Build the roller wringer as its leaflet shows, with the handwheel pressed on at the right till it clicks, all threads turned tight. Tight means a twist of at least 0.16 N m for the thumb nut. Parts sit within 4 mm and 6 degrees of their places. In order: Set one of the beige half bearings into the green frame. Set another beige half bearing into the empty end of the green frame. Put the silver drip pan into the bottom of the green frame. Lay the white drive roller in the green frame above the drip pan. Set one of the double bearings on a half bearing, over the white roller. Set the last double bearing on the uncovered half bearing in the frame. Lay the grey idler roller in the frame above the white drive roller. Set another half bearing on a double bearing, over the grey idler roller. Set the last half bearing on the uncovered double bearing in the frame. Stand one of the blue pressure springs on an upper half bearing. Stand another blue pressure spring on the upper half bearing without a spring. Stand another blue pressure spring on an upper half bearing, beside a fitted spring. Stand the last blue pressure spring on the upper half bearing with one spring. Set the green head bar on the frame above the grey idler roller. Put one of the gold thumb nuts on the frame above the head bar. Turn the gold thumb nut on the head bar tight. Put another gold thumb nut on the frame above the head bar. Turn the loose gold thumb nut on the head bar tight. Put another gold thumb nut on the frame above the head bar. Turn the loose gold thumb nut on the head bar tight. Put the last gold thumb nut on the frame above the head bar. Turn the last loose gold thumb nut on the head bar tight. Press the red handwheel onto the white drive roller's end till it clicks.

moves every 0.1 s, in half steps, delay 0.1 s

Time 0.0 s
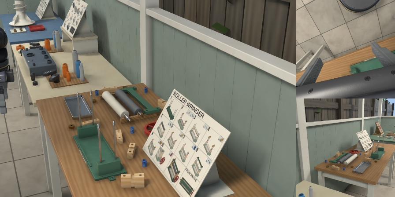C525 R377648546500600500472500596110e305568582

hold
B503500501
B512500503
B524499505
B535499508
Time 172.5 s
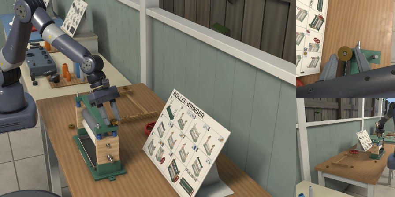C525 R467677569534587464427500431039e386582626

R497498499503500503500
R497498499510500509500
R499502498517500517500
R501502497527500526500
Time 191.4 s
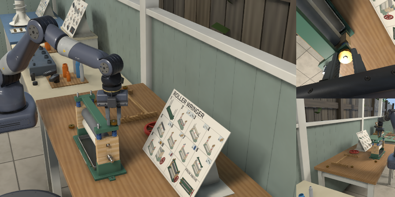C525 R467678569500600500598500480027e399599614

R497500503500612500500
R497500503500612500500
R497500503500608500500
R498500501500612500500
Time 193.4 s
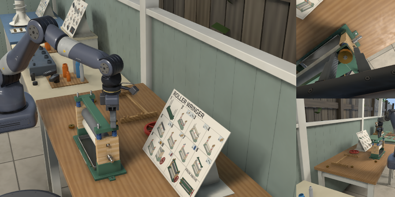C525 R467678569500600500528500404038e399599614

R498498501500388500500
R498498501500388500500
R498498501500388500500
R498498501500388500500
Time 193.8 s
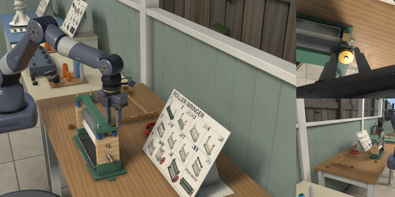C525 R467678569500600500591500458038e399599614

R498498501500388500500
R500498500500388500500
R500498500500388500500
R499498503500386500500
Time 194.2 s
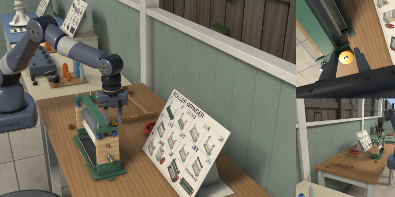C525 R467678569500600500591500541038e399599614

R499498503500390500500
R498498501500388500500
R498500501501388502500
R498500501500388500500
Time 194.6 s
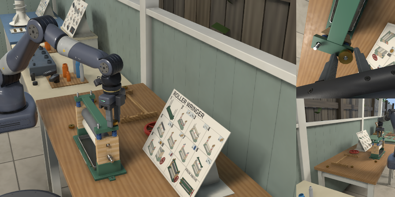C525 R467678569500600500528500596038e399599614

R498498501500388500500
R496496501500388500500
R498498501500388500500
R498498501500386500500
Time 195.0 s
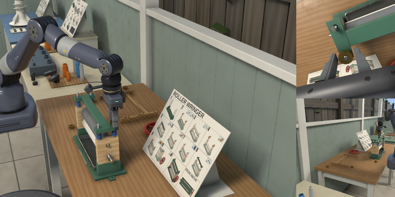C525 R467678569500600500446500584038e399599614

R498500501498398501500
R498500501498436501500
R499498503500478500500
hold
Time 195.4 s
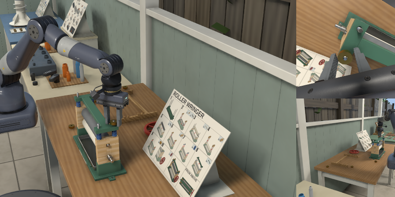C525 R467678569500600500408500539038e399599614

hold
R498498501500500500462
hold
hold
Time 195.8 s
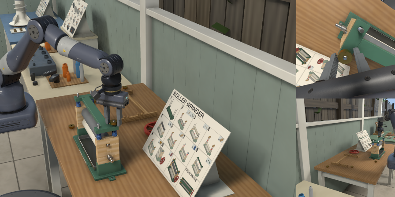C525 R467678569500600500408500538028e399599614

hold
R496498501500508500500
R496500501500548500500
R496500501500590500500
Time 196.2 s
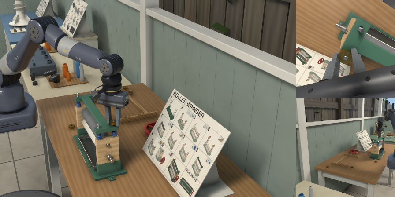C525 R467678569500600500411500545027e399599614

R496500501500608500500
R496500501500614500500
R496500501500616500500
R496500501500614500500
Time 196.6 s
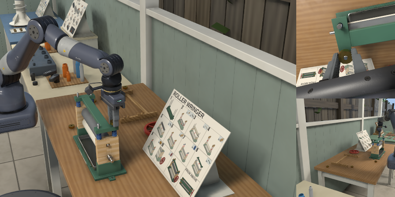C525 R467678569500600500471500596027e399599614

R496500501500612500500
R496500501500614500500
R496500501500614500500
R496500501500614500500
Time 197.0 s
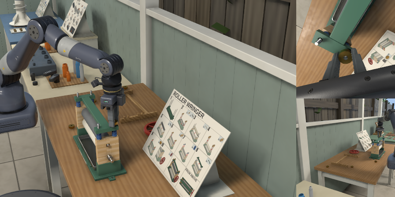C525 R467678569500600500553500585027e399599614

R496500501500616500500
R496500501500614500500
R496500501500612500500
R496500501500614500500
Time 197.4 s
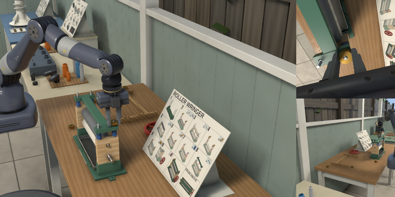C525 R467678569500600500599500516027e399599614

R496500501498616501500
R496500501498616501500
R496500501500614500500
R496500501500614500500
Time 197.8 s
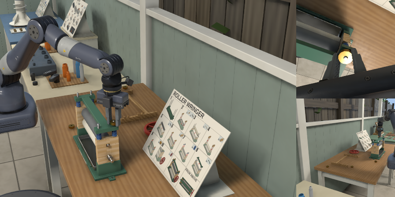C525 R467678569500600500576500435027e399599614

R496500501500614500500
R496500501500614500500
R496500501500616500500
R496500501500608500500
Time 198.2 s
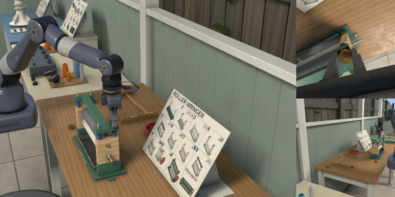C525 R467678569500600500501500400027e399599614

R496500501500566500500
hold
R496500501500504500500
hold
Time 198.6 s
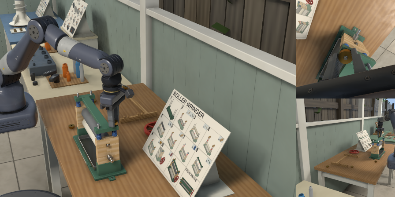C525 R467678569500600500462500407027e399599614

R496500501500502500511
hold
hold
hold
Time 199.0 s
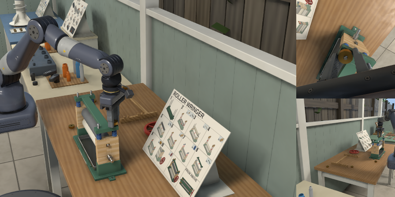C525 R467679569500600500461500408038e399599614

R498498501500492500500
R498498501500452500500
R498498501500410500500
R498498501500392500500
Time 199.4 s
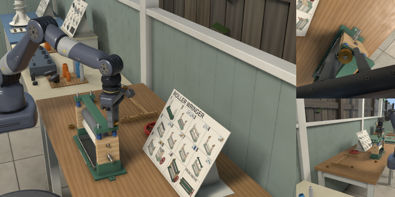C525 R467678569500600500486500401038e399599614

R498498501500388500500
R499498503500388500500
R499498503500388500500
R500498500500388500500
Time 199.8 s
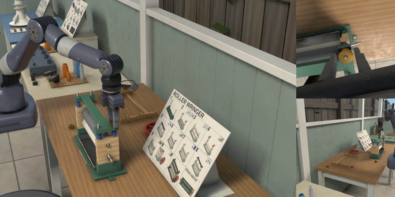C525 R467678569500600500565500424038e399599614

R500500500500386500500
R498500501500388500500
R496498501500388500500
R498498501500390500500
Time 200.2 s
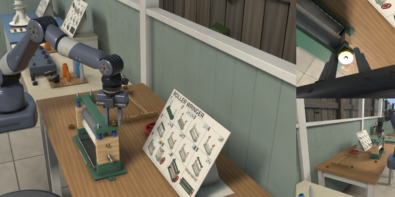C525 R467679569500600500600500499038e399599614

R498498501500386500500
R498498501500386500500
R498498501500388500500
R498498501500388500500
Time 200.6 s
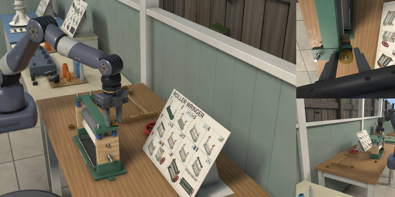C525 R467678569500600500566500575038e399599614

R498498501500388500500
R498498501500388500500
R501498502500386500500
R499498503500388500500
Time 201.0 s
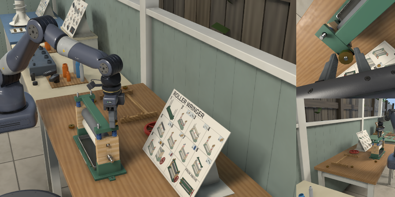C525 R467678569500600500487500599038e399599614

R498498501500388500500
R498498501498388501500
R498500501498394501500
R499498503500434500500
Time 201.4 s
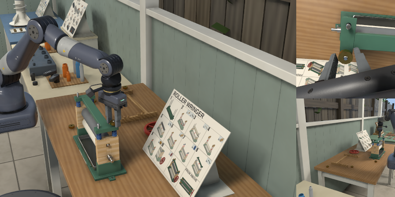C525 R467678569500600500417500556038e399599614

R498498501500478500500
hold
hold
R498498501500500500462
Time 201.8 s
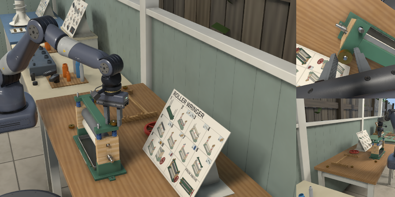C525 R467678569500600500408500539038e399599614

hold
hold
hold
hold
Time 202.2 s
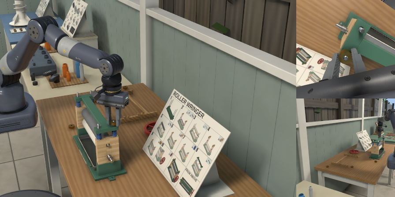C525 R467678569500600500408500538027e399599614

hold
R496500501500508500500
R496500501500548500500
R496500501500590500500
R496500501500610500500
